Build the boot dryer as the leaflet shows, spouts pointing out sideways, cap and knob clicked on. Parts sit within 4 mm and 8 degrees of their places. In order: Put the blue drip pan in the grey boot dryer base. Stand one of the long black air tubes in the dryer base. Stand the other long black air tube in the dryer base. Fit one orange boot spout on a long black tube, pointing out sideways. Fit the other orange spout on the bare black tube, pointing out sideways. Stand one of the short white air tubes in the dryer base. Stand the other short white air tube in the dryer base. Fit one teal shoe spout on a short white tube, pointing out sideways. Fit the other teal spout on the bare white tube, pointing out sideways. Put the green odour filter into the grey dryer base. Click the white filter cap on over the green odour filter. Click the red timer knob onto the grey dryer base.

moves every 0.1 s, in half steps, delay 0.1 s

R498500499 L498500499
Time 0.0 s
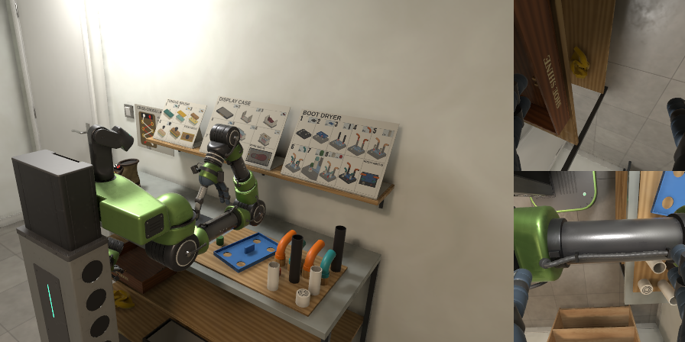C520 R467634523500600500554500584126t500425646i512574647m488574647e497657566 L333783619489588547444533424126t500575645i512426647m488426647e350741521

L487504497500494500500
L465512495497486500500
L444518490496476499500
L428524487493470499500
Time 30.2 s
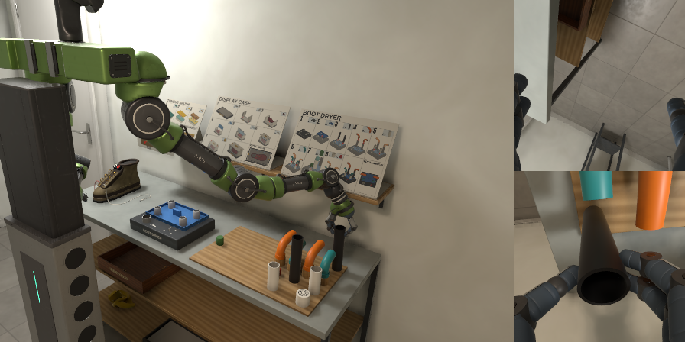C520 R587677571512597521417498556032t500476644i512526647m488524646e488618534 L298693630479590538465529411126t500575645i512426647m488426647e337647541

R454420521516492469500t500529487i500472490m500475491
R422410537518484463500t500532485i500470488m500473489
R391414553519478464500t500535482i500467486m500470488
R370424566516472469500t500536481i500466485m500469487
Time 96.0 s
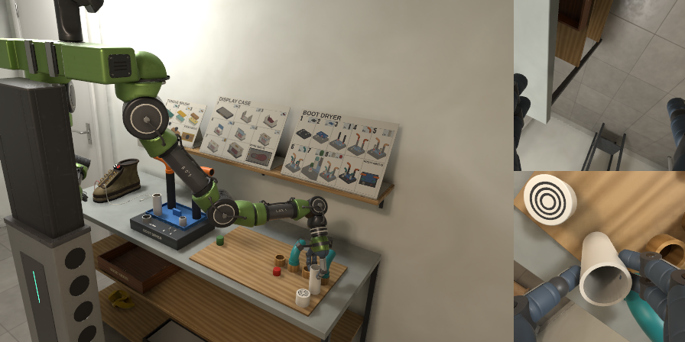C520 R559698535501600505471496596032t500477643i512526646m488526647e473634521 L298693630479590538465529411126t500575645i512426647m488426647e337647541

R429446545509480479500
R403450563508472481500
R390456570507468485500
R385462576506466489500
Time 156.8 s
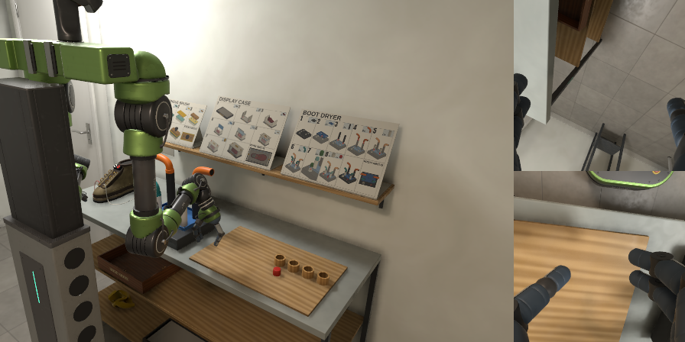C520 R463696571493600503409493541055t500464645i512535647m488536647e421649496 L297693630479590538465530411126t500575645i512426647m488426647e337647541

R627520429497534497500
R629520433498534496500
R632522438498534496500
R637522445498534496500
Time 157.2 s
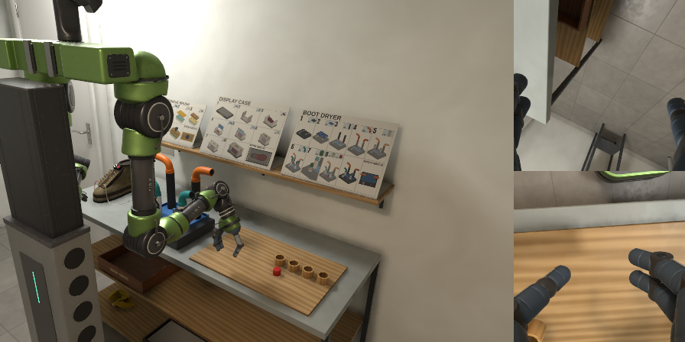C520 R486700558495600503420494560055t500464645i512535647m488536647e421650500 L297694630479590538465529411126t500575645i512426647m488426647e337647541

R639524455498534499500
R642524467498532499500
R643526491500530497500
R639524511498526496500
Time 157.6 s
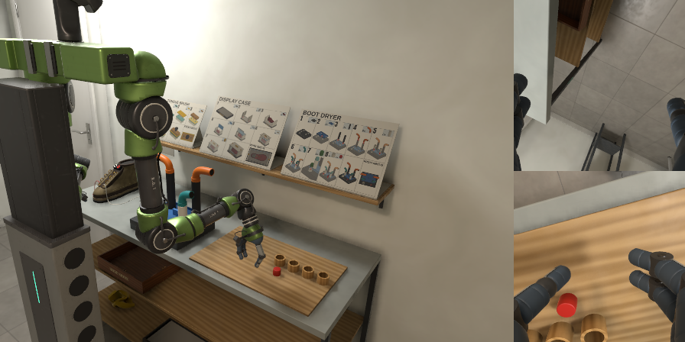C520 R509704552495600504433494574055t500464645i512535647m488536647e432649510 L297693630479590538465530411126t500575645i512426647m488426647e337647541

R620520535498520496500
R592516546
R556508539500506497500
hold
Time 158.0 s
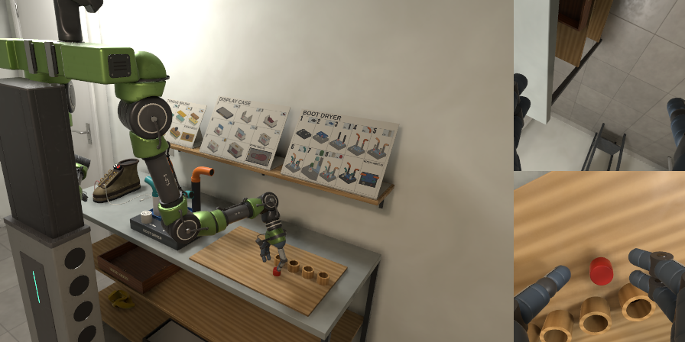C520 R526707558497600503440496580055t500464645i512535647m488536647e447645521 L298693630479590538465529411126t500575645i512426647m488426647e337647541

hold
hold
R497500500500500500500
hold
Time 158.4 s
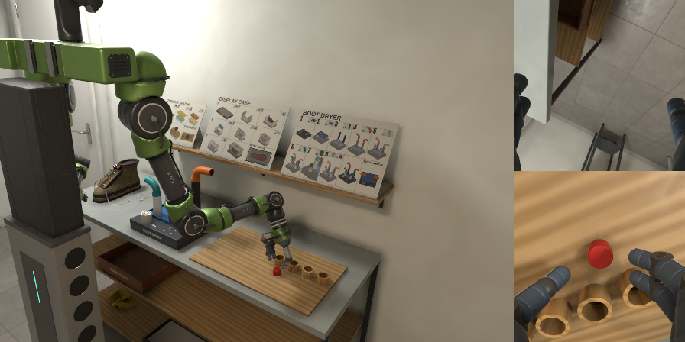C520 R527707559497600503440496580055t500464645i512535647m488536647e448645521 L297693630479590538465530411126t500575645i512426647m488426647e337647541

hold
R498498499
R498506499t500505500i500495500m500495500
R498522499501496498500
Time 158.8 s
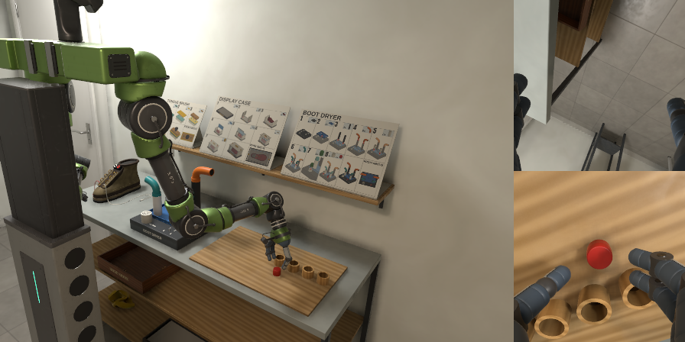C520 R527708560497600503440496580055t500464645i512535647m488536647e448645522 L297693630479590538465529411126t500575645i512426647m488426647e337647541

R497540500t500505500i500495500m500495500
R497552500t500504500
R497548500t500515497i500489498m500488498
R498532499t500505499i500496499m500495499
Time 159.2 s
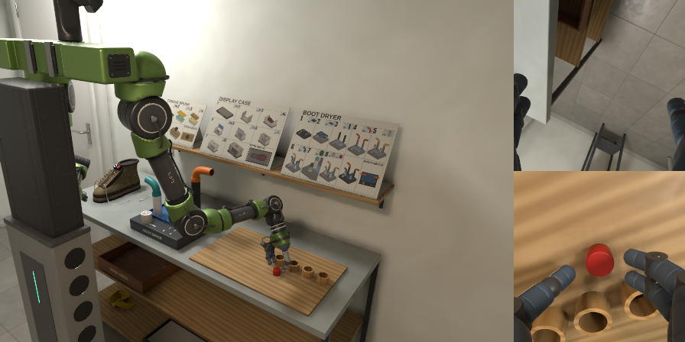C520 R527715560497600503439496579041t500472645i512529646m488529647e449645522 L297693630479590538465529411126t500575645i512426647m488426647e337647541

Rt500498500i500500501m500499500
Ri500504501m500504501
R498498499
Rt500498501
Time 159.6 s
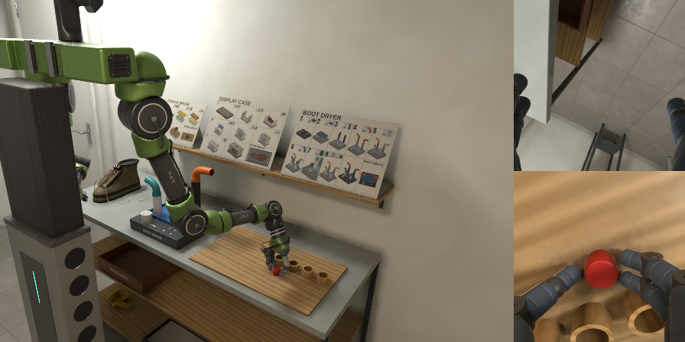C520 R527717560498600503439496579041t500470645i512529647m488528647e449645522 L297693630479590538465529411126t500575645i512426647m488426647e337647541

Rt500503501i500495500m500496500
Rt500504500i500495500m500495500
Rt500505500i500495500m500495500
Rt500505500i500495500m500495500
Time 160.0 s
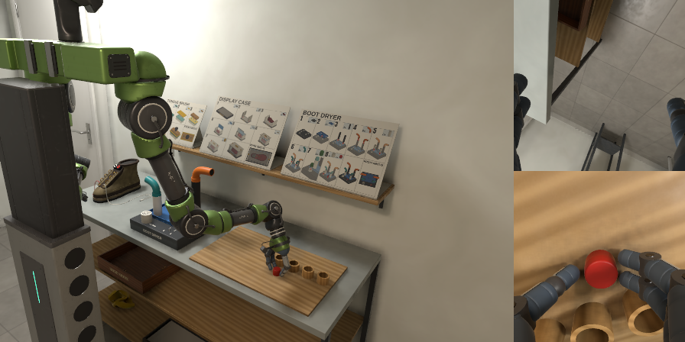C520 R527717560498600503439496579034t500474645i512524647m488524647e449645522 L297693630479590538465529411126t500575645i512426647m488426647e337647541

Rt500505500i500495500m500495500
Rt500505500i500495500m500495500
Rt500505500i500495500m500495500
Rt500501500i500499500m500499500
Rt500515494i500488496m500488496
